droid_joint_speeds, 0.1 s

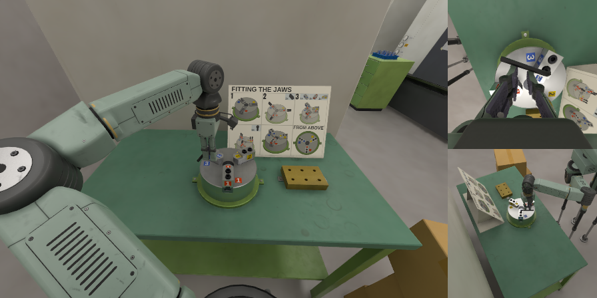R joints -78 112 76 104 65 97 55, 650 163 162, 0 0 -100, 100 9 0, 17. Torso joints 607. Base. Camera 239 20 528, 76 18 -63, 23 -97 0

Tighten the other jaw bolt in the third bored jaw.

[0.10, 0.01, 0.21, -0.63, 0.07, 0.05, 0.25, 0.86, -0.018, 0.000, 0.000, 0.00]
